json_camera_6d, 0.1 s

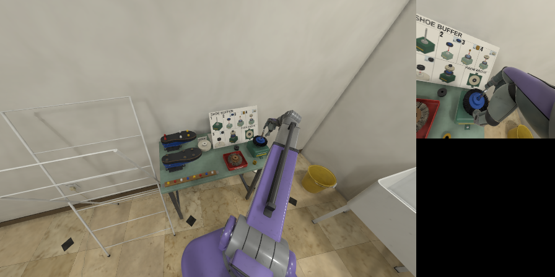R 384 -50 928, -21 67 71, 12 -70 70, 34, tips 15 11 122, 15 84 123, 6 36 86, -9 31 78, -18 32 70. Base. Camera 881, 0 -71 -70
{"arm": {"position": [0.384, -0.050, 0.928], "rotation": [-0.970, -0.232, -0.067, 0.120, -0.701, 0.703], "gripper": 0.034, "thumb": [0.015, 0.011, 0.122], "index": [0.015, 0.084, 0.123], "middle": [0.006, 0.036, 0.086], "ring": [-0.009, 0.031, 0.078], "little": [-0.018, 0.032, 0.070]}, "base": [0.000, 0.000, 0.000]}

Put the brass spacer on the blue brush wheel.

{"arm": {"position": [0.379, -0.041, 0.919], "rotation": [-0.978, -0.206, -0.040, 0.118, -0.698, 0.706], "gripper": 0.034, "thumb": [0.016, 0.010, 0.122], "index": [0.015, 0.084, 0.123], "middle": [0.006, 0.036, 0.087], "ring": [-0.009, 0.031, 0.078], "little": [-0.018, 0.032, 0.070]}, "base": [0.000, 0.000, 0.000]}
